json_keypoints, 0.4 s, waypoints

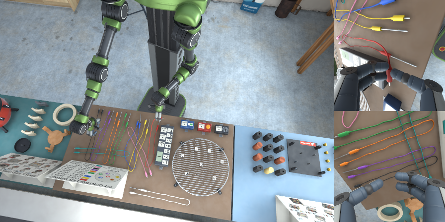R 661 -166 988, 0 0 -100, 100 0 0, 22, tips 0 -20 130, 12 19 131, -12 19 131. L 377 178 915, 48 18 -86, -83 -23 -51, 3, tips 0 11 126, 12 -9 129, -12 -10 130. Base. Camera 889 491 2389, -37 -18 -91, -43 90 0
{"right": {"points": [661.1, -166.4, 1108.3, 639.5, -166.5, 988.3, 682.0, -166.5, 988.2], "thumb": [0.0, -20.4, 129.6], "index": [11.5, 19.2, 131.1], "middle": [-11.5, 19.2, 131.1]}, "left": {"points": [319.0, 156.9, 1018.1, 367.0, 175.5, 909.1, 386.1, 180.9, 920.9], "thumb": [0.0, 10.5, 126.4], "index": [11.5, -9.3, 128.8], "middle": [-11.5, -10.1, 130.3]}, "base": [0.0, 0.0, 0.000]}

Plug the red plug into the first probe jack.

{"right": {"points": [660.7, -166.5, 1108.1, 639.5, -166.5, 988.2, 681.5, -166.5, 988.1], "thumb": [0.0, -19.9, 129.8], "index": [11.5, 19.1, 131.2], "middle": [-11.5, 19.1, 131.2]}, "left": {"points": [314.4, 210.4, 1036.7, 353.0, 220.9, 923.1, 368.0, 209.1, 928.9], "thumb": [0.0, 1.7, 121.2], "index": [11.5, -2.4, 125.1], "middle": [-11.5, -0.3, 125.0]}}
